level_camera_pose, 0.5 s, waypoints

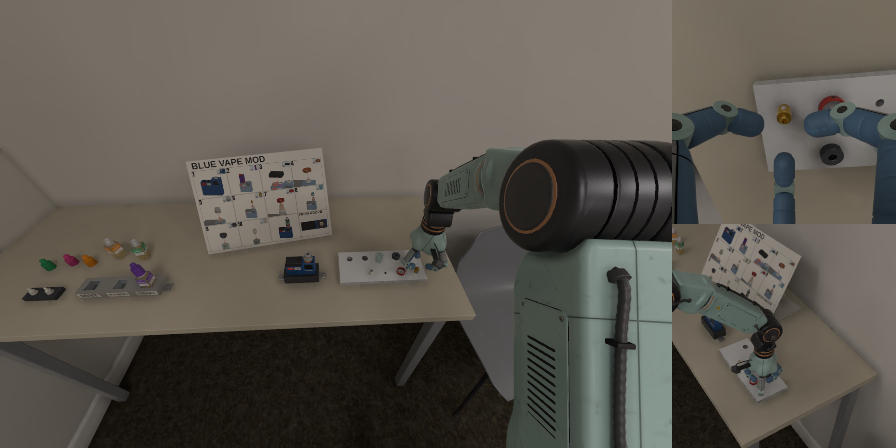R 246 597 456, 0 100 -1, -85 0 53, 35, tips 0 -26 133, 22 13 132, -22 13 132. Camera 1498, 0 69 73, 100 0 0
R562649364500600499415500553035t500500500i500500500m500500500

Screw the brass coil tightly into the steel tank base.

R562650364500600499414501551035t500499499i501500500
